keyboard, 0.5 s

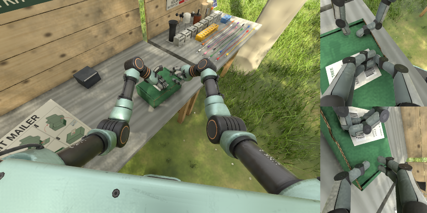R 84 554 596, -59 67 46, -28 -70 66, 17, tips 0 -18 145, 12 16 146, -12 17 147. L 26 561 528, 63 76 18, 25 3 -97, 0, tips 0 8 144, 12 -3 146, -12 -2 142. Base. Head 7 56. Camera 660, 0 83 56, 100 0 0

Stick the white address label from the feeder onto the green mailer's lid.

R> d1 r15 w1 z10 L> r17 w2 z37 thumb 0 24 2 index 0 -23 1 middle 0 -23 1 B 0 0 -0.1
